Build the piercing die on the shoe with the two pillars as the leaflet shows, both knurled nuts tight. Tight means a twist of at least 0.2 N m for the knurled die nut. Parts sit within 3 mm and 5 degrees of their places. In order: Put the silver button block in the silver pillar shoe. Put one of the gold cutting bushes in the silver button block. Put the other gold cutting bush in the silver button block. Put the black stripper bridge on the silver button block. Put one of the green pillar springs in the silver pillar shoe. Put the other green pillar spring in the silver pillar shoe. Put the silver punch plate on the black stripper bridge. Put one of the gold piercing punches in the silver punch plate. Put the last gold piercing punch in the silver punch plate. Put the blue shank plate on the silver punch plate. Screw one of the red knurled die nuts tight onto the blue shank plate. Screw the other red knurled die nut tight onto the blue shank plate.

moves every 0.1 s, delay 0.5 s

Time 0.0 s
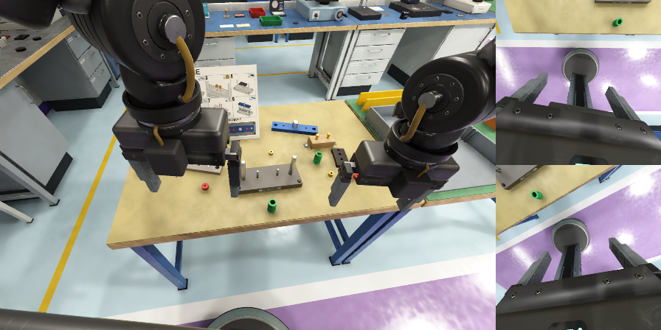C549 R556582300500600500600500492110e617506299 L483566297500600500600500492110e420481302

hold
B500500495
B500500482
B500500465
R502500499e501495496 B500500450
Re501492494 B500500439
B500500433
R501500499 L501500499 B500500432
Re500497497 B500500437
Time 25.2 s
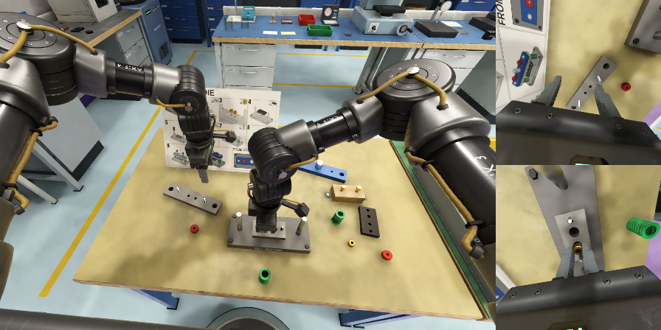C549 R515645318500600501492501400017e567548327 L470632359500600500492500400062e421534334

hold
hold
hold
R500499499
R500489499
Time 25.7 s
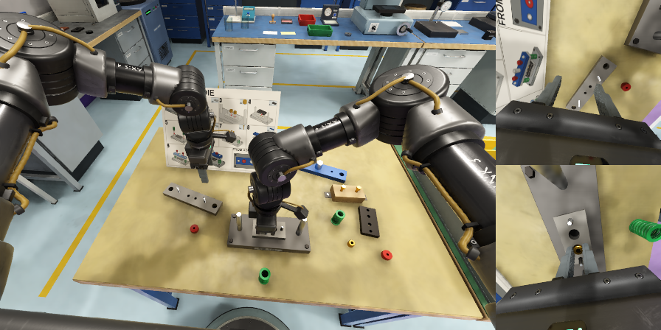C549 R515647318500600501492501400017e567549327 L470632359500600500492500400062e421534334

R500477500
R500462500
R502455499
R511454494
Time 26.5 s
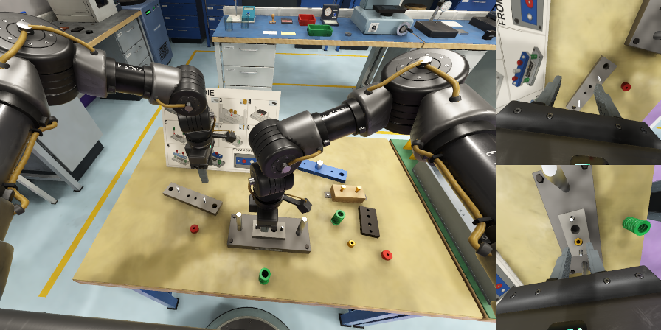C549 R515634318500600501492501400030e569540326 L470632359500600500492500400062e422534334

R563509478e554498486
R562518486e554504483
R560525494e557514481
R557532501
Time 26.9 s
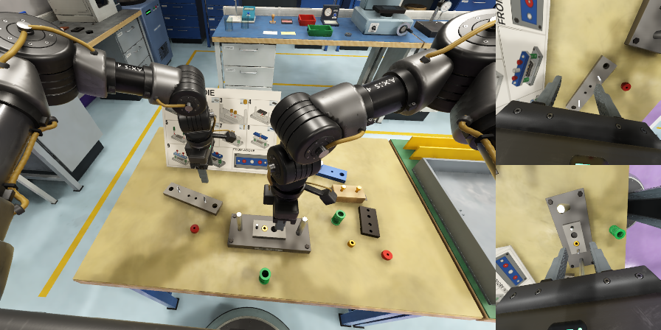C549 R528623311500600500492500400042e583530323 L470632359500600500492500400062e422535334

R556537506
R552537509
R547534509
R536526507
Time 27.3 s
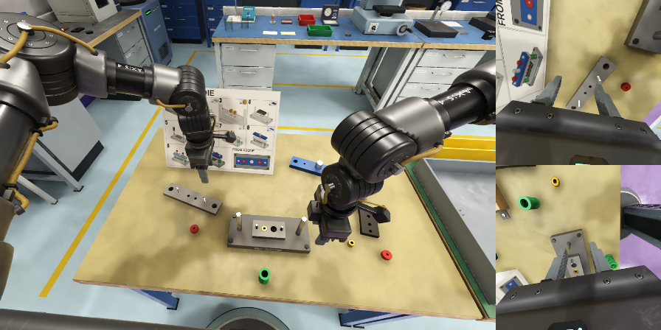C549 R552629305500600500492500400042e605532317 L470632359500600500492500400062e422535334

R525518505
R512509503
hold
hold
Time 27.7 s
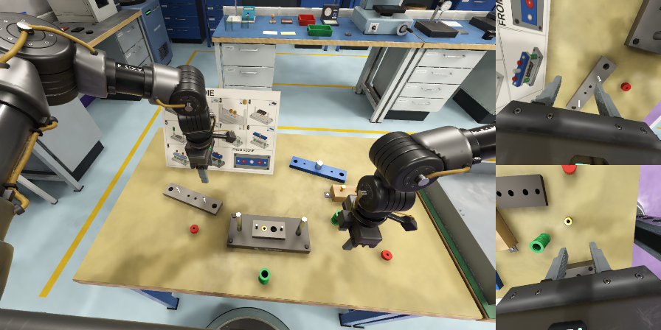C549 R572643308500600499492499400042e626545307 L470632359500600500492500400062e421535334

hold
hold
R500507500501500500500
R500514500
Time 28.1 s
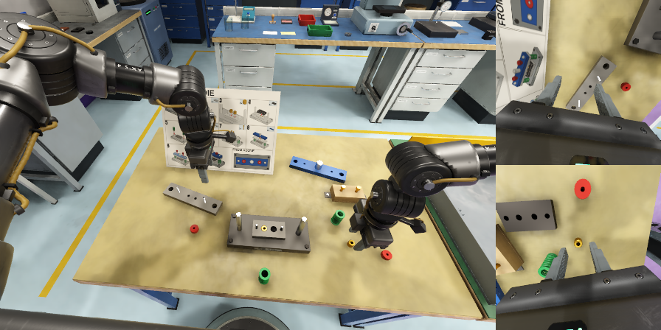C549 R579648310500600500492500400042e632549302 L470632359500600500492500400062e421535334

R500518500
R500515500
R500510500
hold
hold
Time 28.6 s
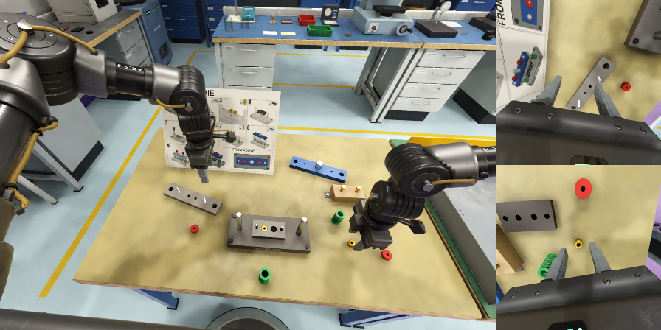C549 R579651310500600501492501400042e632551303 L470632359500600500492500400062e422535334

R500499500500500500460
R500499500500500500460
R500500500500500500460
hold
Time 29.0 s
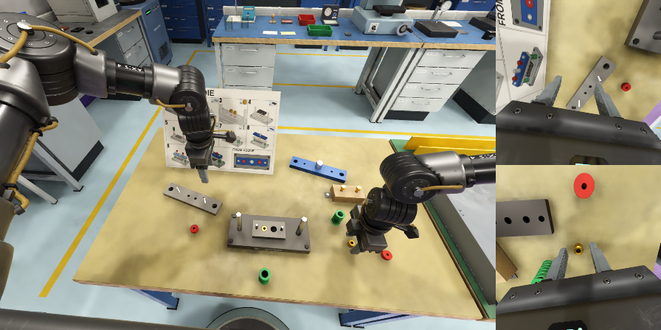C549 R579655310500600500492500400042e632555303 L470632359500600500492500400062e421535334

hold
hold
R500499500
R499493500
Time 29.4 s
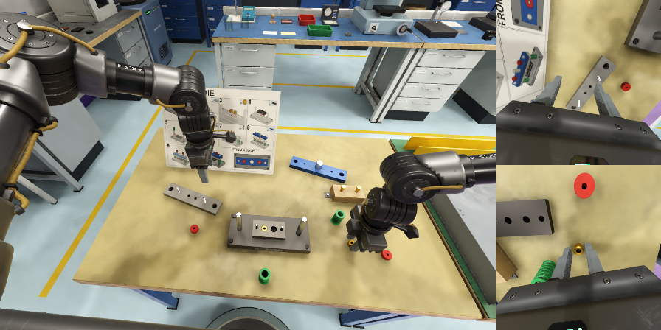C549 R579655310500600500492500400018e632555303 L470632359500600500492500400062e421535334

R499485500
R500477500
R500474499
R500476500
R500482500
R500490500
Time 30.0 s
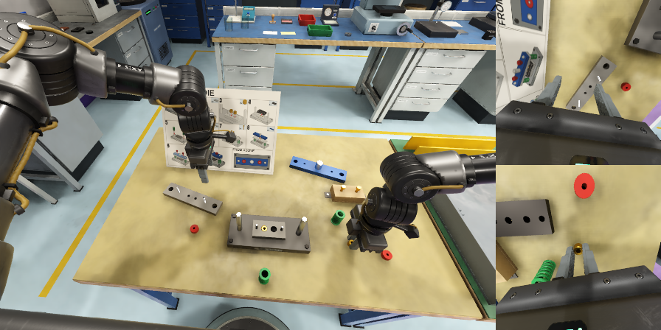C549 R579653310500600501492501400017e632553302 L470632359500600500492500400062e421535334

hold
hold
hold
R489494499
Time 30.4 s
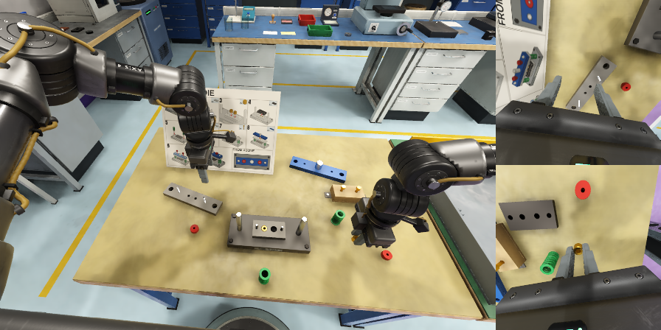C549 R579644310500600501492501400017e633546302 L470632359500600500492500400062e421535334

R476488498
R461479498
R449474498
R442470498e441471533
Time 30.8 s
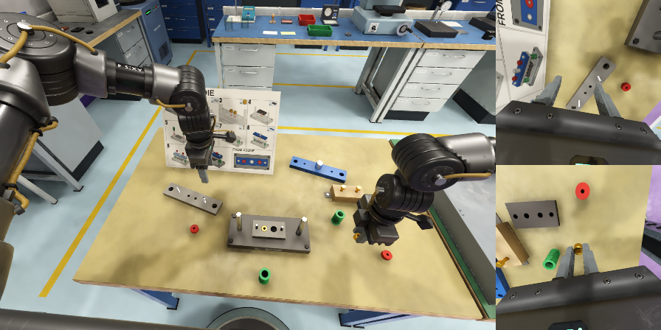C549 R579642310500600500492500400017e633546301 L470632359500600500492500400062e421535334

R440469497e437468528
R439469497e437469522
R441472499e440474516
R446478505e447480511
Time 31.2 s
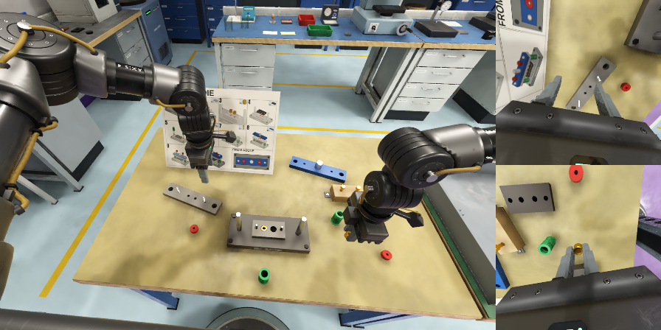C549 R566635309500600501492501400017e620541310 L470632359500600500492500400062e421535334

R455486511
R468494513
R478499513
R480509514500500500500
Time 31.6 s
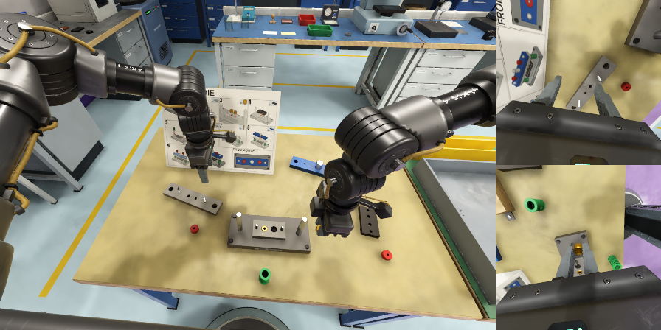C549 R543624308500600501492501400017e596529320 L470632359500600500492500400062e422535334

R479518515
R483532512
R490542506
R497541502
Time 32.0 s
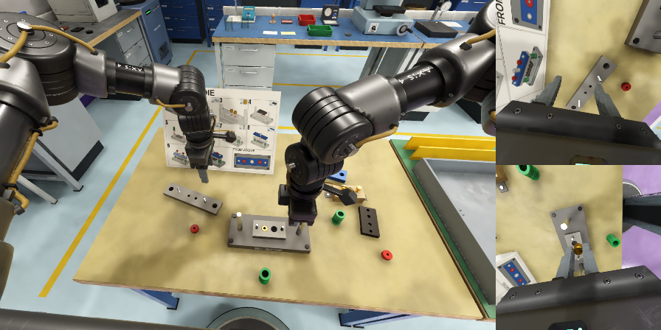C549 R529620313500600500492500400017e583526322 L470632359500600500492500400062e422534334

R501530500
R501516500
R500506499
hold
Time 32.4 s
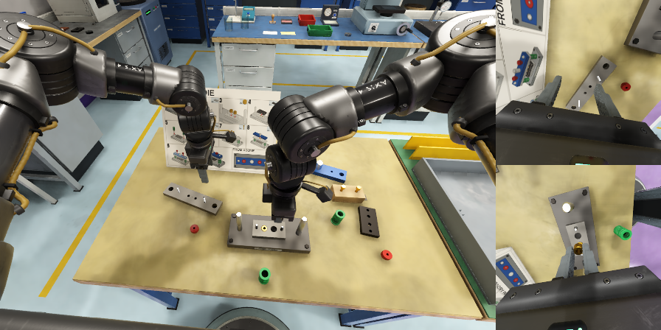C549 R522631317501600500492500400017e576536325 L470632359500600500492500400062e422534334

hold
hold
R501500500
hold
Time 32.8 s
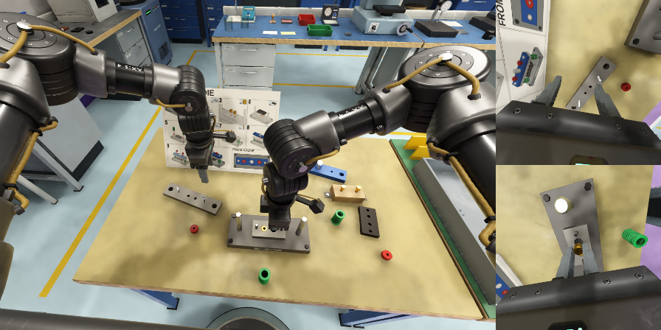C549 R522639317500600500492500400017e574542326 L470632359500600500492500400062e421535334

hold
hold
R500506500
R501512500
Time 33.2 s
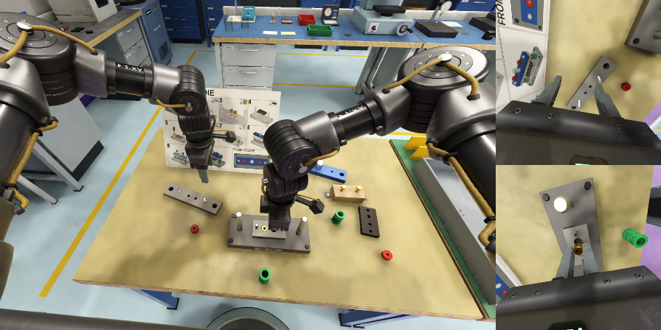C549 R522639317500600500492500400017e574542326 L470632359500600500492500400062e421535334

R501515499
R500513500
R500512499e498506501
R500511500
R500507500
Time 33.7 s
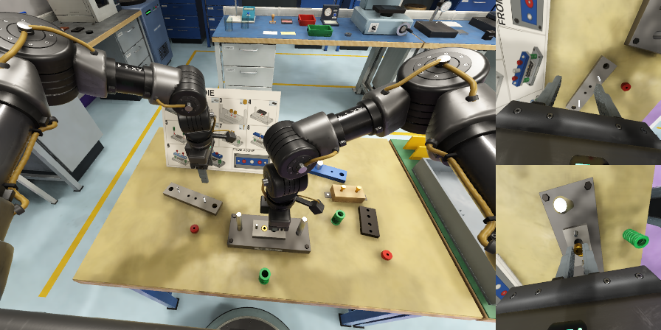C549 R522642317501600500492500400017e574544327 L470632359500600500492500400062e422535334

hold
hold
R500500499500500500513
hold
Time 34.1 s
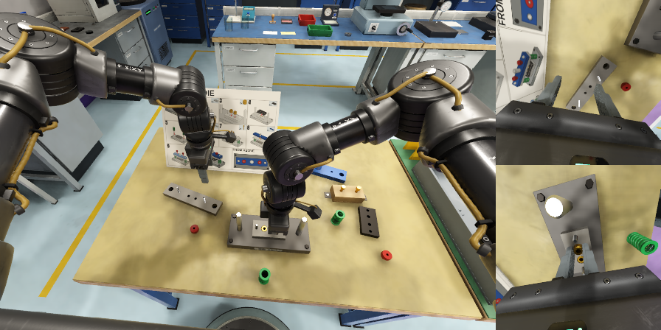C549 R522647317500600500492500400017e574548327 L470633359500600500492500400062e422535334

hold
hold
R500499500
R500489500
R501478500
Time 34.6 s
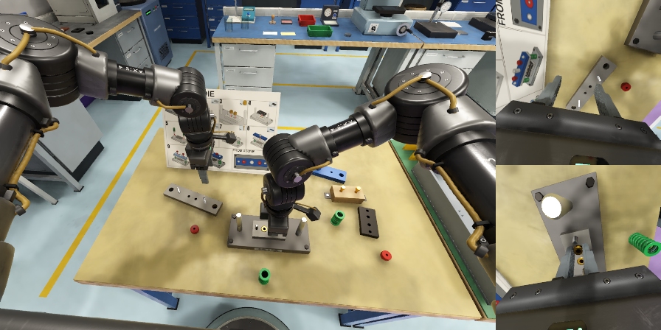C549 R522648317500600500492500400025e574549327 L470633359500600500492500400062e422535334

R504465500500503500500
R511461499500507500540
R528469498500517500540
R545484496500527500540
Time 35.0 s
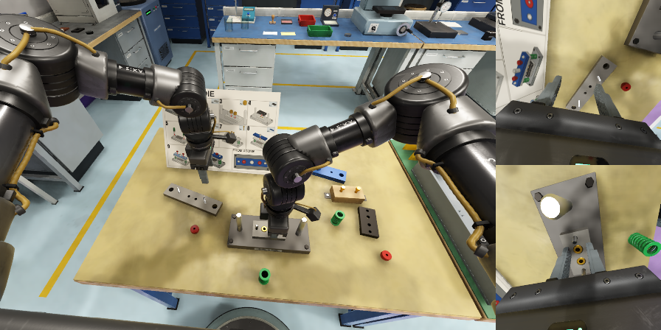C549 R522647317500600500492500400030e574548327 L470633359500600500492500400062e422535334

R555495496500533500540
R558499496499535500531e557498483
R557500496499535500500e557498479
R556500495500535500500e559499475
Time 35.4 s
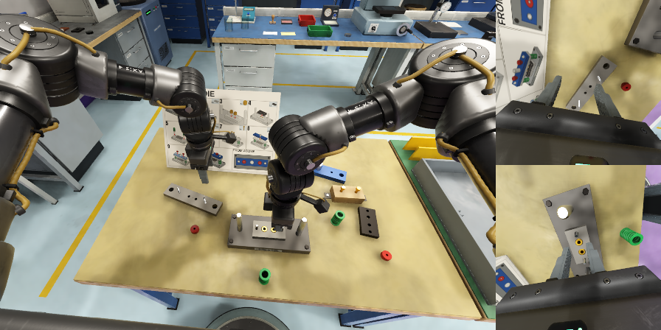C549 R527634317500600501482501402030e581538325 L470633359500600500492500400062e422535334

R556501496500535500500e555502472
R556504498500535500500
R555509504500535500500
R554514509500535499500
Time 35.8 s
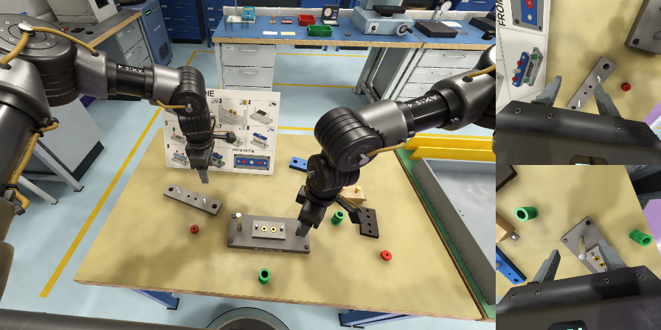C549 R548631315500600500439500420075e603536319 L470632359500600500492500400062e421535334

R552520516500535499500
R549525521500534499500
R545527523500532500500
R539525522500528500500e515513486
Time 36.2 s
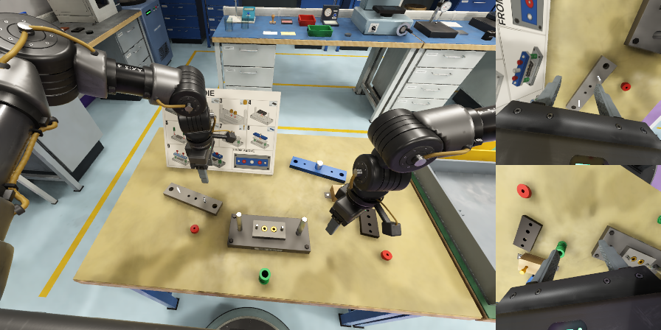C549 R570633315499600500409499458075e625538307 L470633359500600500492500400062e421535334

R530520518500521500500
R520514513501514499500
R509507507501507499500
hold
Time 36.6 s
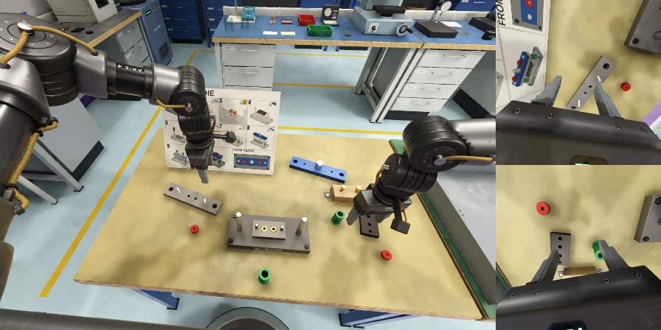C549 R590642322500600500400500503075e637545297 L470633359500600500492500400062e421535334

hold
hold
hold
R500509500
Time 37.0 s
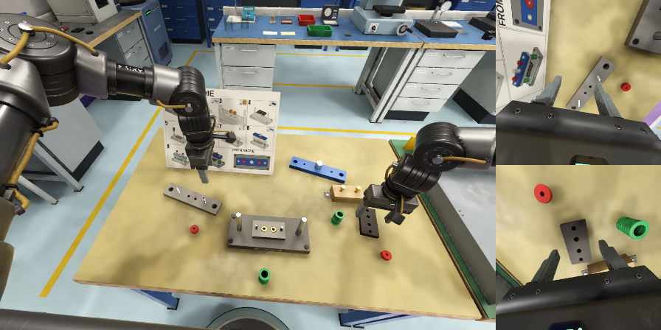C549 R599649327500600500403500525075e639549294 L470633359500600500492500400062e421535334

R500518500500500501500
R500523499
R500520500
R500513499
hold
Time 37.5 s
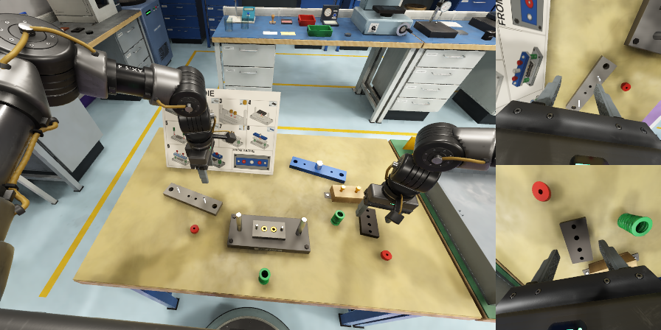C549 R599649328500600500403500525075e639549295 L470633359500600500492500400062e421535334

hold
R500500500500500500460
R500500500500500500460
R500500500500500500460
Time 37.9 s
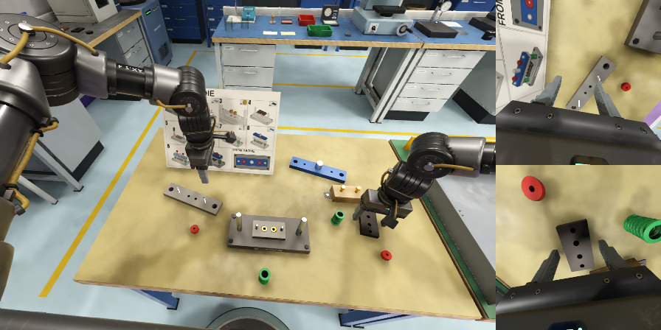C549 R599657328499600500403499525075e639554295 L470633359500600500492500400062e421535334

R500500500500500500460
R500500500500500500460
R500500500500500500490
R500498500500500500490
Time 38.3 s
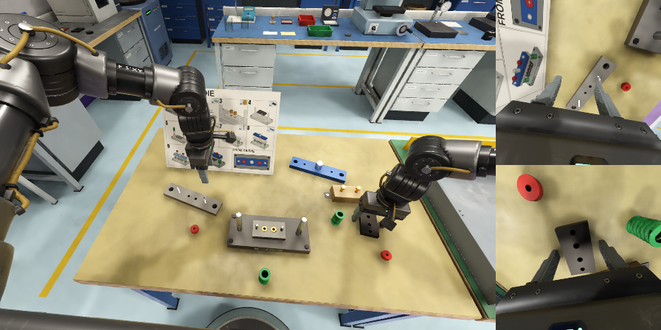C549 R599657328499600500403499525073e639555296 L470633359500600500492500400062e422535334

R500492500500500500490
R499484500
R499476500
R499471499
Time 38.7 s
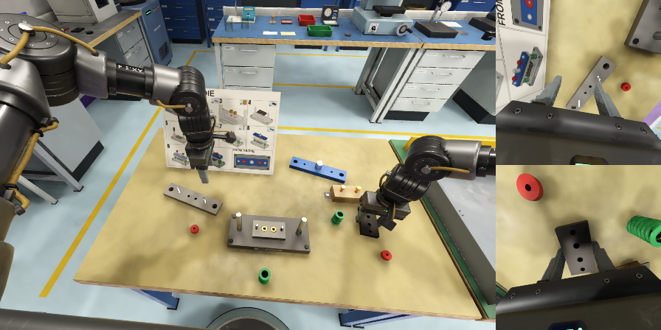C549 R599657328499600500403499525050e639555295 L470633359500600500492500400062e422535334

R499473500
R500480500
R500489500
hold
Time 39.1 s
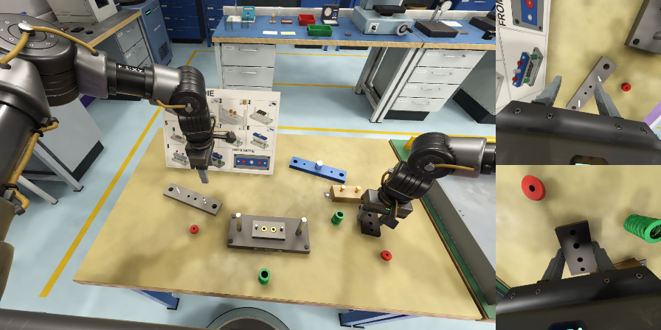C549 R599653327499600500403499525050e639552294 L470633359500600500492500400062e421535334

hold
hold
hold
hold
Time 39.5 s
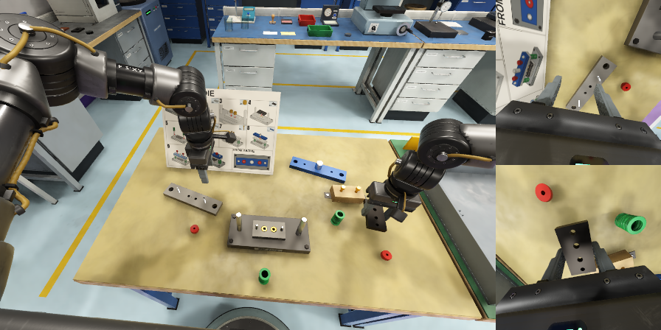C549 R599645328499600500403499525050e641547293 L470633359500600500492500400062e421535334

hold
R499498499
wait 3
R490494501500505500500
R479489502500511500500e487493513
R464483503500517499500e480489521
R454479503500522499500e471487527
R445474504500527500500e465486530
